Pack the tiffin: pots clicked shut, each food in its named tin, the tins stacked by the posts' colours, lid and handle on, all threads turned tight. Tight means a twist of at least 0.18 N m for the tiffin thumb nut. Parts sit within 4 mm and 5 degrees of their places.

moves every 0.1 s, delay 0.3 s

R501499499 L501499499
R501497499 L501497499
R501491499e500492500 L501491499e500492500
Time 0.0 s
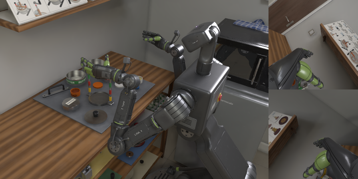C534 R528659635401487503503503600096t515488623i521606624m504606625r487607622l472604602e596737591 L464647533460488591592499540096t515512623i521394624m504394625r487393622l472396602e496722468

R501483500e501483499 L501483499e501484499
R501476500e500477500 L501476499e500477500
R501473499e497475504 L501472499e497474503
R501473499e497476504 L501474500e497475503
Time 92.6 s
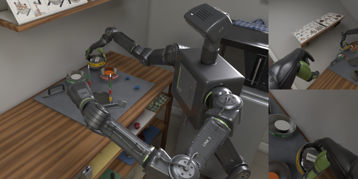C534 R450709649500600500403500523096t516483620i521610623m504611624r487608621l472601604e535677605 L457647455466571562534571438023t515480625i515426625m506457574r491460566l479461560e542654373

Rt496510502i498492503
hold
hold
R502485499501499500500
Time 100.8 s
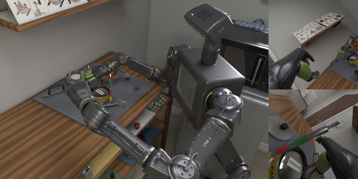C534 R454706564449586505434465433096t515472614i521621614m504622615r487622612l472616593e559706587 L457647455466571562534571438023t515480625i515426625m506457574r491460566l479461560e541654373

R501512499
R501510499
R501509500
R500508499t503500500
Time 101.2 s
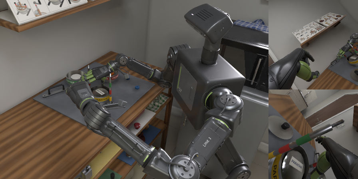C534 R454709563449586505434465433096t514472613i521621614m504622615r487622612l472616593e561707586 L458647455466571562534571438023t515480625i515426625m506457574r491460566l479461560e541654373

R499507499t505500500
R499506499t507500501e501504494
R499505498t508501501e501504494
R499505498t509501501e502503495
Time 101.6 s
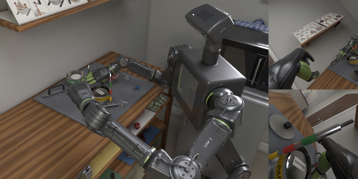C534 R455710562450586507434467433096t510472613i521621614m504622615r487622612l472616593e561707586 L458647455466571562534571438023t515480625i515426625m506457574r491460566l479461560e541654374

R499504498
R501495499t501499499
R502491499
R502486501t499500499
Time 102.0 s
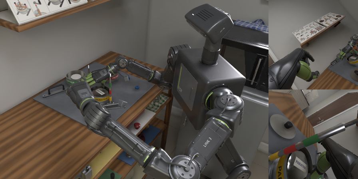C534 R454712562450586507434467433096t517473614i521621614m504622615r487622612l472616593e560708585 L457647455466571562534571438023t515480625i515426625m506457574r491460566l479461560e541654374

R502482502t499500500
R502487502
R501495500
hold
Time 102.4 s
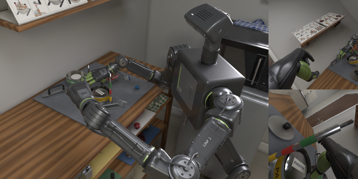C534 R454708562449586505434465433096t514473614i521621614m504622615r487622612l472616593e560707586 L457647455466571562534571438023t515480625i515426625m506457574r491460566l479461560e541654373

hold
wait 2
R499502502
R497505503
R498509502
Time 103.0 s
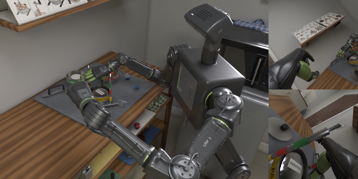C534 R454706562449586505434465433096t515473614i521621614m504622615r487622612l472616593e559706587 L457647455466571562534571438023t515480625i515426625m506457574r491460566l479461560e541653373

R500511501
R502510500
R502506500
R501502498
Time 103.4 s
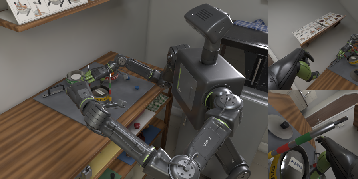C534 R453710563449586505434465433096t515473614i521621614m504622615r487622612l472616593e560707586 L457647455466571562534571438023t515480625i515426625m506457574r491460566l479461560e541654373

R500500495
R500499494
R500499494
hold
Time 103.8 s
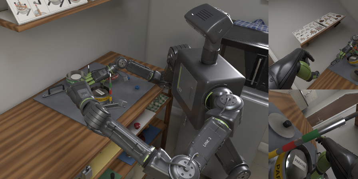C534 R453712563449586505434465433096t514472614i521621614m504622615r487622612l472616593e560707585 L458647455466571562534571438023t515480625i515426625m506457574r491460566l479461560e541653373

R501499498500500500500t501499499
R501495499
R501491500
R501485503
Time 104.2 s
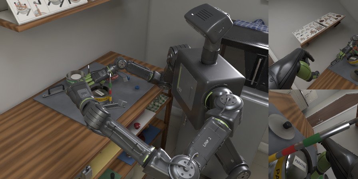C534 R453712561449586505434465433096t514472614i521621614m504622615r487622612l472616593e560708585 L457647455466571562534571438023t515480625i515426625m506457574r491460566l479461560e541654373

R502483504t500501501e494497503
R502488503
hold
hold
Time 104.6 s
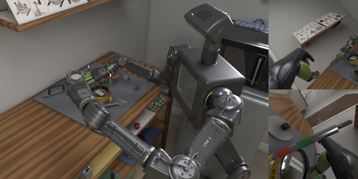C534 R453706562449586505434465433096t515472613i521621614m504622615r487622612l472616593e558706586 L457647455466571562534571438023t515480625i515426625m506457574r491460566l479461560e541653373

R501499499
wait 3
R501499500
hold
hold
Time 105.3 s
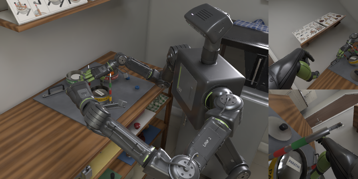C534 R453706562449586505434465433096t515472614i521621614m504622615r487622612l472616593e558706586 L457647455466571562534571438023t515480625i515426625m506457574r491460566l479461560e541653373

R501492499
R502483500499500501500t500498499i500502499m500501499r500502498l499504496
R509474505494498503500
R517469510488497506500m500501499l499503497
R521471516485497508500t500499499
R521477520484498509500
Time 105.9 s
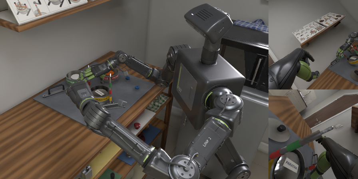C534 R454700563448585501436461434096t515471613i521622613m504623614r487624611l471619591e558705588 L457647455466571562534571438023t515480625i515426625m506457574r491460566l479461560e542653373

R521483524484498509500e517510486
R521488528485499509500e514511485
R521493535486501507500
R520497541487502504500
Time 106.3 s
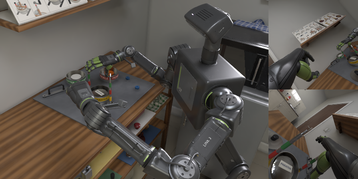C534 R463689571437575480444439444096t515470612i521623613m504624614r487624610l471619590e566708585 L458646455466571562534571438023t515480625i515426625m506457574r491460566l479461560e542653373

R517502544490503499500
R514507543495504493500
R510509540500504488500
R506510535504504484500
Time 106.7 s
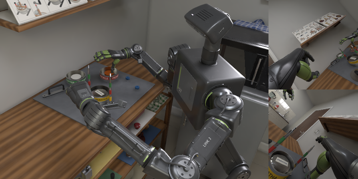C534 R471688588432566469447426458096t515470612i521623613m504624614r487624610l471619590e571709583 L458647455466571562534571438023t515480625i515426625m506457574r491460566l479461560e541654374

R503509529506503483500
R502508523506503483500
R501508519507502483500
R501509518508502483500
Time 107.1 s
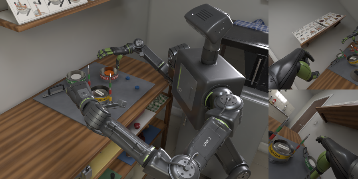C534 R474693604446580474431441459096t515470612i521623613m504624614r487624610l471619590e572701593 L457647455466571562534571438023t515480625i515426625m506457574r491460566l479461560e541654374

R500509518508502483500
R499510517507501484500
R499511516507500484500
R498512515508501484500
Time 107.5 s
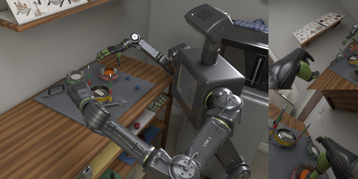C534 R475698613468594485417465457096t515470612i521623613m504624614r487624610l471619590e570691603 L457647455466571562534571438023t515480625i515426625m506457574r491460566l479461560e541654374

R498514514508501484500
R499515512507500486500
R500509507505500492500
hold
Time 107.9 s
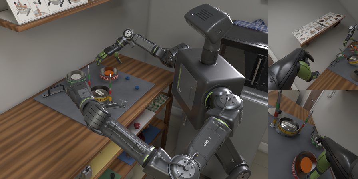C534 R474705620492600496411491455096t515470612i521623613m504624614r487624610l471619590e565680610 L457647455466571562534571438023t515480625i515426625m506457574r491460566l479461560e541654373

hold
hold
R501510500500500500500
R501522500
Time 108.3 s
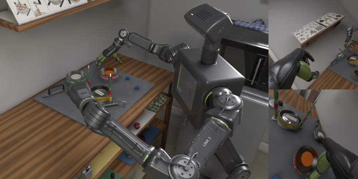C534 R475707623500600500411500455096t515470612i521623613m504624614r487624610l471619590e563678612 L457647455466571562534571438023t515480625i515426625m506457574r491460566l479461560e542654373

R501525500
R501521500
R501514500
R501507499
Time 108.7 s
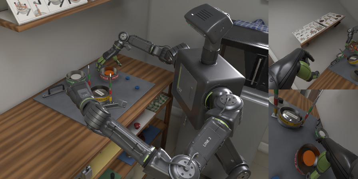C534 R474716623500600500411500455096t515470612i521623613m504624614r487624610l471619590e563680610 L457647455466571562534571438023t515480625i515426625m506457574r491460566l479461560e541654373

hold
hold
Rt500504502i500494504m500494504r500494505l501494506
Rt500510506i500488508m500488508r500488509l501488510
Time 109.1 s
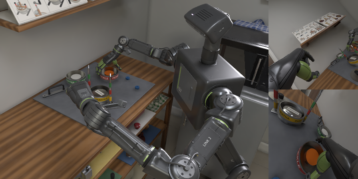C534 R474720623500600500411500455096t515470612i521623613m504624614r487624610l471619590e563682609 L457647455466571562534571438023t515480625i515426625m506457574r491460566l479461560e541654373

Rt500510507i500489508m500489508r500487508l501488509
Ri500489507m500489507r500486507l500490507
Rt500502502i500496503m500488505r500487504l500489506
Rt500498498i500497501m500500499r500498502l499502499
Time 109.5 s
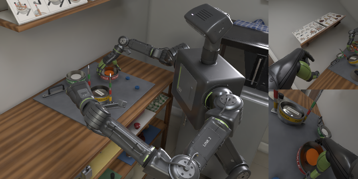C534 R474720623500600500411500455096t515478617i521614619m504614621r487614618l473607600e563682609 L457647455466571562534571438023t515480625i515426625m506457574r491460566l479461560e541654373

Rt500504500i499495501m500501498r500502500
Rt500511503i499493501m500501498r500504499
Ri500494501m500497500r500498500
Rt499512504i500490504m500493503l500498501
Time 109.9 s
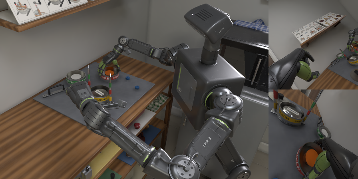C534 R474720623500600500411500455096t515477617i521611621m504611622r487608621l472603603e563682609 L457647455466571562534571438023t515480625i515426625m506457574r491460566l479461560e541654373

Rt499509503m500492503r500498501
Rt498508502i500488504
R501500499
Ri499488504r501497501
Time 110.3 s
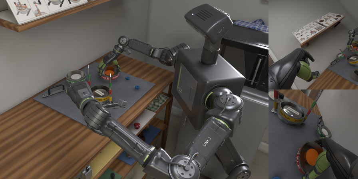C534 R475719623500600500411500455096t516482620i521612621m504612623r487609621l472603603e563681609 L458647455466571562534571438023t515480625i515426625m506457574r491460566l479461560e541654373

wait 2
R501497499
R501493499
R501486499
R501481499e500491505
R501478499
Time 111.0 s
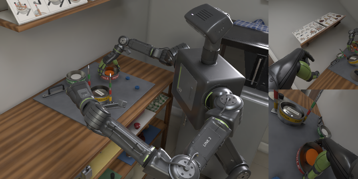C534 R475719623500600500411500455096t516482620i521612621m504611623r487608621l472603603e563681609 L457647455466571562534571438023t515480625i515426625m506457574r491460566l479461560e541654374

R502478499t497508502r501497501
R501485499
hold
R501498500
